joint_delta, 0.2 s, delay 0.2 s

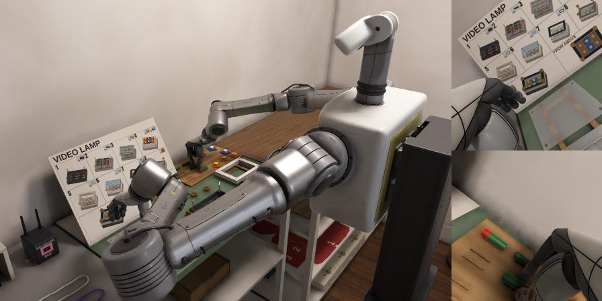R joints 64 39 -68 64 -130 51 -133, 778 -158 24, 0 0 -100, 100 2 0, 1, tips 16 36 134, 19 59 135, 7 47 77, -11 43 69. L joints 24 79 -44 134 34 -64 69, 537 351 124, 0 0 -100, -100 0 0, 104, tips 8 17 129, 25 -119 131, 6 -119 132, -11 -120 128. Torso joints 794. Base. Camera -246 914 830, 56 -70 -45, -78 -63 1

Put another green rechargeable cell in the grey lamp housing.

R504505501508504506501499t503528488i503474487m500500496r500500495 Lt500500500i500500499m500500500r500500500 B500500500
